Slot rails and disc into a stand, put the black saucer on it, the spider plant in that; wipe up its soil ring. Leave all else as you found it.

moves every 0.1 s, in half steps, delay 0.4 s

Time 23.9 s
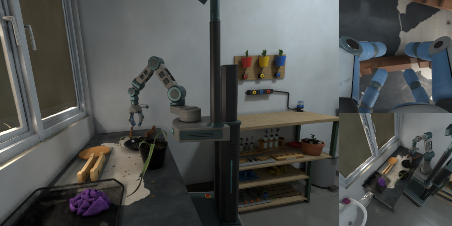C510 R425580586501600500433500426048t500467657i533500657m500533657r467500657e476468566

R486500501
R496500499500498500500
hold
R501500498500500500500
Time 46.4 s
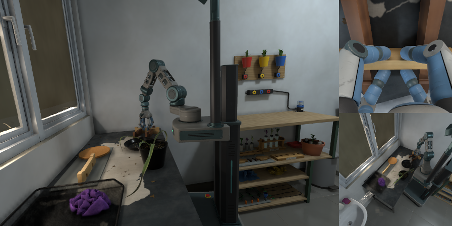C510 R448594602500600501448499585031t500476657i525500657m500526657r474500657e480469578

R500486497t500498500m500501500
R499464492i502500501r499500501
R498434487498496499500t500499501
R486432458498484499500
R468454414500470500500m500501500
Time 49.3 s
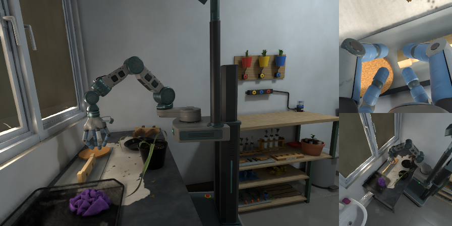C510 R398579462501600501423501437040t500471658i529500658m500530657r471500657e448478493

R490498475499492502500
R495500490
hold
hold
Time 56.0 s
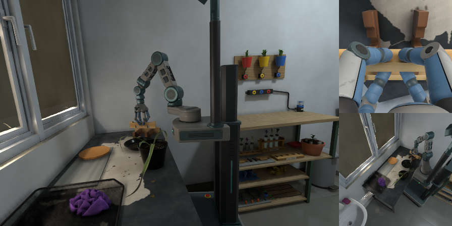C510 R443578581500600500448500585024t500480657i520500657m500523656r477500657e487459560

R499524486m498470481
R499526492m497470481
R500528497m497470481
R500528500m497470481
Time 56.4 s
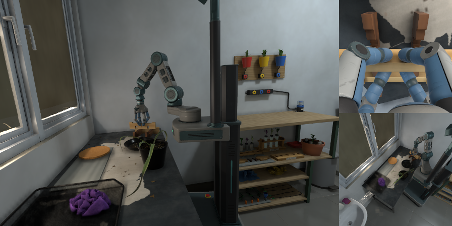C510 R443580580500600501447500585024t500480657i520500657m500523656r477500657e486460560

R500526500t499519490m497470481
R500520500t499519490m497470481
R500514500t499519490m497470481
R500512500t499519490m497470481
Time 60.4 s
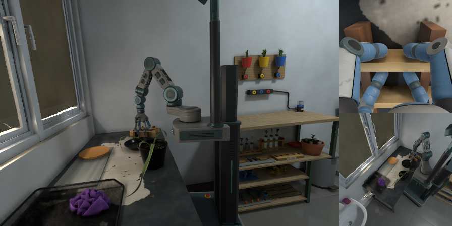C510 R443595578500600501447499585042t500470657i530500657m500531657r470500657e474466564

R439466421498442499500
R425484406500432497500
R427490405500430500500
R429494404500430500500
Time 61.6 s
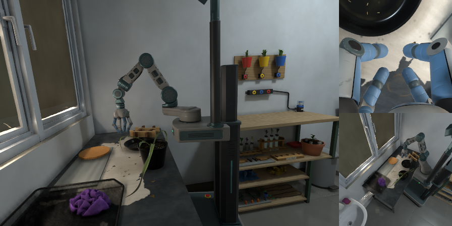C510 R411579536500600501400500493040t500470657i530500657m500529657r471500657e462466537

R428494409499432502500
R434494414499438502500
R444496425500446500500
R459498446500460500500
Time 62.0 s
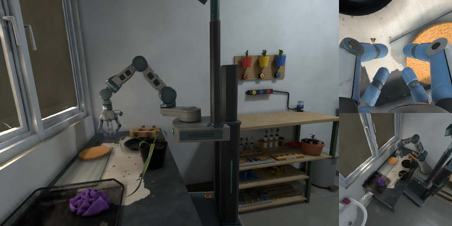C510 R397578519500600500413500450040t500470657i530500657m500529657r471500657e454470529

R477498469499476502500
R489498488500490503500
hold
hold
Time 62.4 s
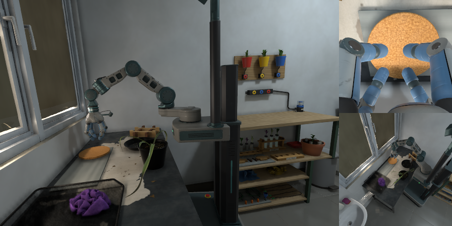C510 R384577500501600500444501417040t500470657i530500657m500529657r471500657e445478518

hold
hold
Rt500494502i506500502m500506502r494500502
Rt500469505i531500505m500531505r469500505
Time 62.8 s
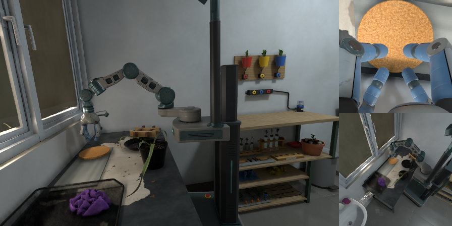C510 R380577496500600501454500411040t500470657i530500657m500529657r471500657e443481515

Rt500440499i558500499m500561499r442500499
Rt500425485i572500488m500577486r427500488
Rt500440479i561500481m500564480r439500481
Rt500464481i543500479m500541479r457500479
Ri523500486m500519487
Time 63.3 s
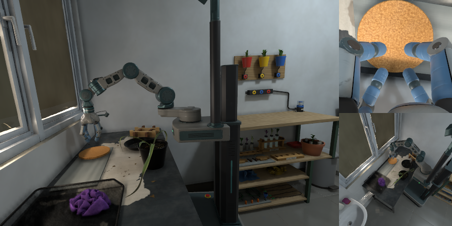C510 R380577496500600500454500411073t500453661i545500661m500545661r455500661e443480515

hold
Rt500501500i501500499m500499500r499500499
R500508500t500513509i487500509m500487509r513500509
R500520500t500513509i487500509m500487509
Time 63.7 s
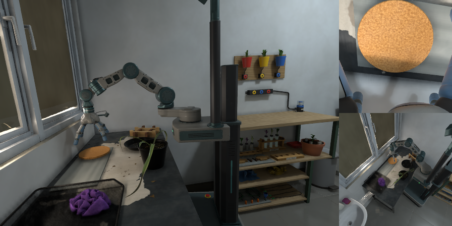C510 R380577496500600500453500411161t500381641i615500644m500617643r385500644e443480515

R500544500t500511508i488500508
R500570500t500506503i493500504m500492504r507500504
R500578500i497500502m500497501r502500501e482542500
R500570500e483542501
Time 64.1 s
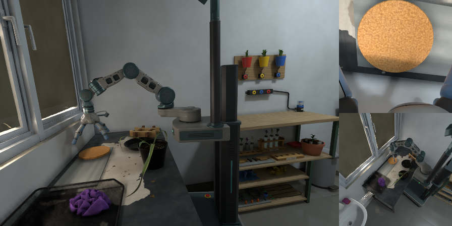C510 R380578496500600500453500411161t500386645i615500644m500614645r386500645e442481514

R500554503m500501500e486530498
R502540501
R501526498
hold
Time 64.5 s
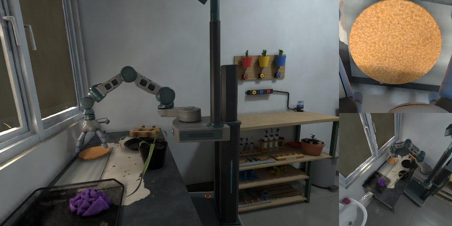C510 R380590496500600501454501411161t500394650i606500650m500605650r394500650e439487514

hold
Rt500498499i497500502m500498501r501500501
Rt500502502i493500504m500494504r505500503
hold
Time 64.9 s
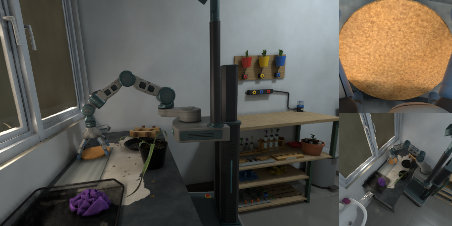C510 R381599496500600500454500411161t500395649i606500650m500606650r394500650e437492513

Rt500503503i494500504r505500504
Rt500504503i495500503m500495503r504500503
Rt500505503i495500503m500494503r505500503
Rt500507504i500500499r502500501
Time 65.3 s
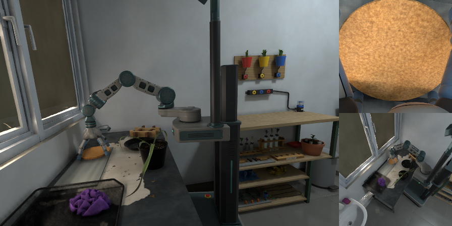C510 R381599496500600500453500411161t500396651i601500653m500602652r397500652e437492513

Rt500502501i497500501m500498501r505500502
Rt500507503i487500505m500488505r514500506
Rt500513505i476500508m500478507r524500508
Rt500517506i471500509m500472508r530500509
R500494500m500473508r529500509
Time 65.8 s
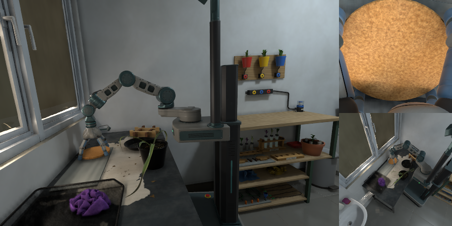C510 R381599496500600500453500411161t500400654i600500654m500599654r399500654e437492513

R500482500
R500452503
R502422504
R520422528498498499500
R547446568498494499500
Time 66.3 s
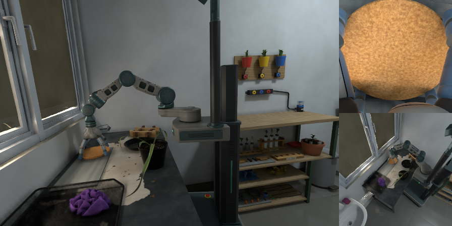C510 R381598496500600501453500411161t500401654i597500655m500597655r401500655e437491513

R568472602500492500500
R576486614500492500500
R577494612501490498500
R579498614500490497500
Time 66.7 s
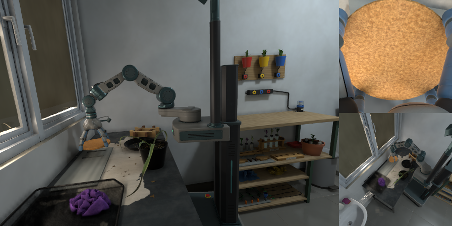C510 R385584503500600500455500411161t500401654i597500655m500597655r401500655e444480519

R579500614500492497500
R579500614500492500500
R577500612500492500500
R577500612501492498500
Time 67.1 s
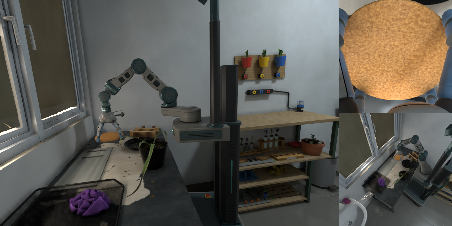C510 R401582527499600500462500408161t500401654i597500655m500597655r401500655e457471535

R577500612501492498500
R577500612501492498500i471501509r528501509
R577500612500492500500
R577504612500492500500
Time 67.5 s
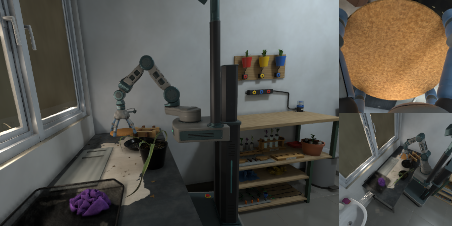C510 R418582550499600500467499405161t500401654i597500655m500597655r401500655e469466549

R571506604501492498500
R563506592501492498500i472501508r528501509e543506551
R547506570
R532504546500498500500
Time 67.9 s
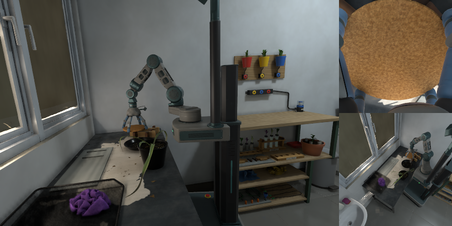C510 R434583574499600500474499404161t500401654i597500655m500597655r401500655e481464561

R516502522
Ri471501508r528501508
R502498501501500498500i471501508r528501508
Ri472501508r528501509
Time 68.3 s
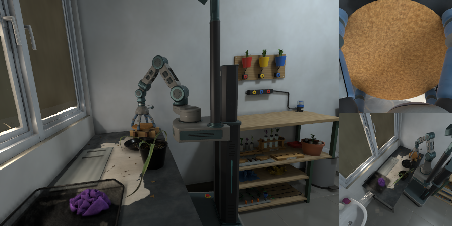C510 R445584589499600499478499403161t500402654i597500655m500597655r401500655e488465570

Ri472501508r528501509
R500502500i472501508r528501509
R502508501i472501508r528501509
R501516498i472501508r528501509
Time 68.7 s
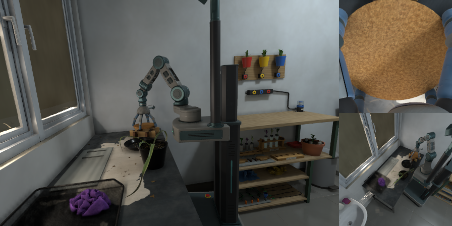C510 R445584590500600500478500402161t500402654i597500655m500597655r401500655e488465570

R501520498i472502508r528501509
R501522498i472502508r529502509
R500520500i472502508r529502508
R500518500t500515505i472502508r528502508
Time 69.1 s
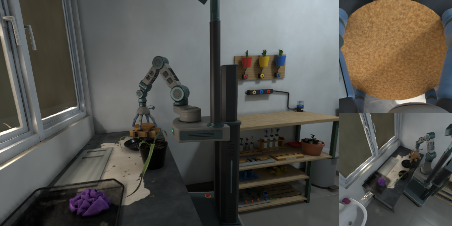C510 R446586590500600500478500402161t500402654i597500655m500597655r401500655e487465571

R500514500i472502508r528502508
R500512500i472502508r528502509
Ri472502508r528502509
Ri472502508r528502509
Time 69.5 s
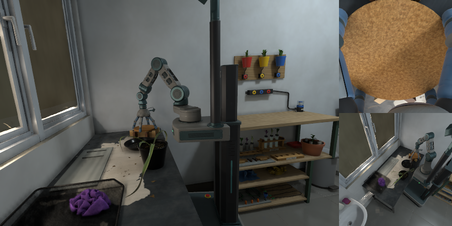C510 R446590590500600500478500402161t500402654i597500655m500597655r401500655e484467572

Ri472502508r529502509
Ri472502508r529502509
R500500500500500500500i472502508r529502509
Ri472502508r529502509
Ri472502508m501473508r529502509
Ri472502508r529502509
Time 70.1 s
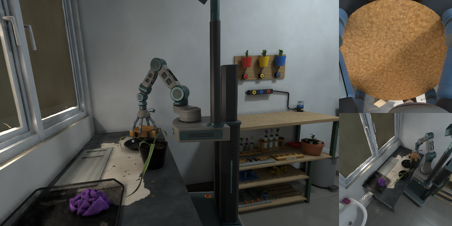C510 R446592590500600500478500402161t500401654i597500655m500597655r401500654e484468572

Ri472502508m501473508r529502509
Rt500508503i485501505m500485505r515501506
Rt500501501i499500501m500499501r501500501
Rt500498499i502500499m500502499r498500499
Rt500496497i504500497m500504497r496500497
Ri503500498m500503498
hold
Rt500499500i504500497m500503498r498500498
Rt500499500m500503498
R500498500t500499500
R500494500m500502499r499500500
R501484498t500499500
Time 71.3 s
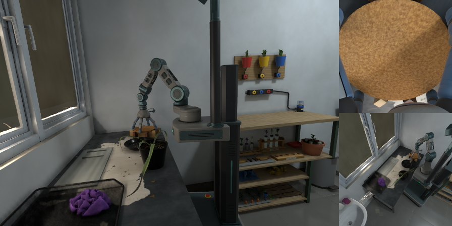C510 R446592590500600500478500402161t500397651i602500652m500602652r396500651e484468572

R501470498
R500464500
R500472500
R500484500
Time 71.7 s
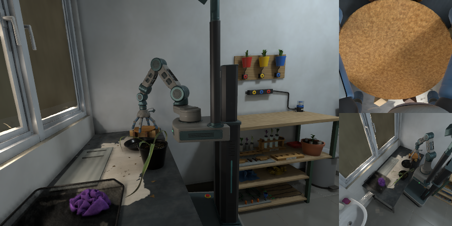C510 R446590590500600500478500402161t500396651i605500650m500605651r395500650e485467572

hold
hold
hold
R496494489501498498500t500512507i491500506m500489507r512500507
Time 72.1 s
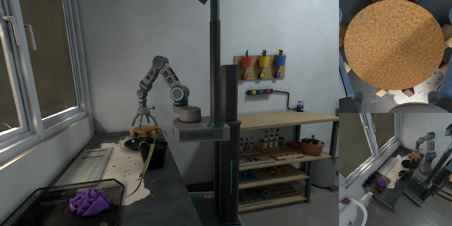C510 R446585590500600500478500402161t500395651i605500650m500605651r395500651e488465570

R494488476503498497500t500514507i490500507m500488507r513500507
R488478453508494494500t500514505i490500506m500487506r513500506
R482468432512492489500t500512501i488500503m500487502r512500502
R477460408517490486500t500512500i487500501m500489501r513500501
R472460391520488483500t500512500i487500501m500488500r512500500
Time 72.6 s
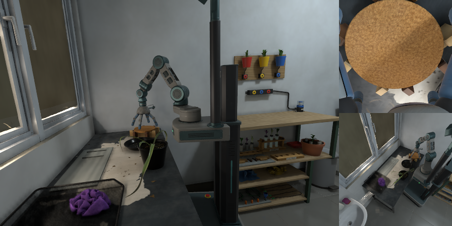C510 R446584590500600500478501402161t500397652i604500651m500603652r397500652e488464569

R470468382521488481500t500512500i488500500m500489500r511500500
R470478376520488480500t500512500i488500500m500489500r511500500
R468490375521486479500t500512500i489500500m500489500r511500500
R468498375521486479500t500512500i489500500m500489500r511500500
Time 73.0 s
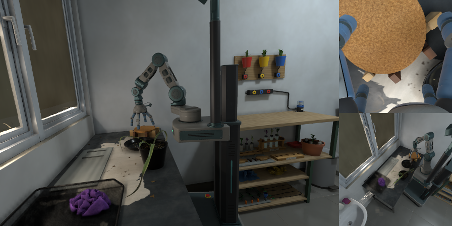C510 R442578576507599509484510402152t500416657i589500657m500587658r413500658e486461558

R468502375520488477500t500512500i489500500m500489500r511500500
R468502375520488477500t500512500i489500500m500489500r511500500
R470510376520488477500t500512500i489500500m500489500r511500500
R470520376520488477500t500512500i488500500m500489500r511500500
